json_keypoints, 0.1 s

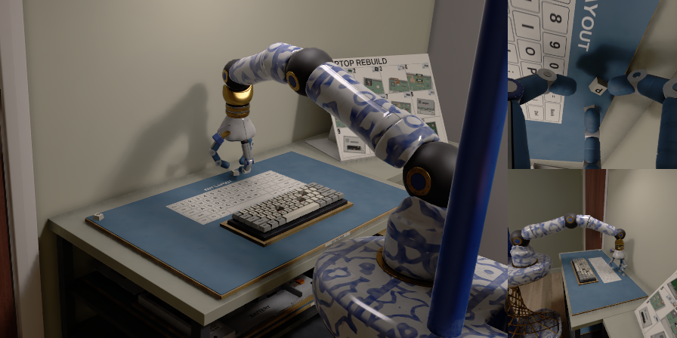R 684 -184 34, 4 -10 -99, 95 -30 7, 37, tips 0 -26 132, 23 13 133, -23 13 133. Base. Camera -382 976 635, 61 -71 -36, -74 -67 6
{"arm": {"points": [679.2, -172.9, 152.9, 656.8, -175.9, 31.7, 710.7, -192.9, 35.4], "thumb": [0.0, -26.4, 132.4], "index": [22.8, 13.0, 132.7], "middle": [-22.9, 13.1, 132.9]}, "base": [0.0, 0.0, 0.000]}

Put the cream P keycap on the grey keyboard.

{"arm": {"points": [679.8, -174.5, 149.8, 658.1, -177.2, 28.5, 712.2, -194.8, 32.6], "thumb": [0.0, -26.3, 132.4], "index": [23.0, 13.0, 132.6], "middle": [-23.2, 13.7, 133.0]}, "base": [0.0, -0.1, 0.000]}
